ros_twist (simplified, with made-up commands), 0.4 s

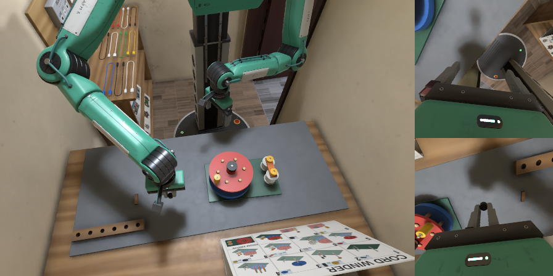R 586 -316 121, 1 -1 -100, -12 -99 0, 17. L 295 -72 123, 0 0 -100, -91 -41 0, 110. Base. Camera 872 -260 851, -54 14 -83, 24 97 0

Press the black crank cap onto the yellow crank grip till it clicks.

right_twist: {linear: {x: -0.025, y: 0.219, z: 0.078}, angular: {x: 0.00, y: 0.00, z: 0.00}}
right_gripper: {position: 0.000}
left_twist: {linear: {x: 0.000, y: 0.000, z: 0.000}, angular: {x: 0.00, y: 0.00, z: 0.00}}
left_gripper: {position: 0.110}
cmd_vel: {linear: {x: 0.000, y: 0.000}, angular: {z: 0.000}}
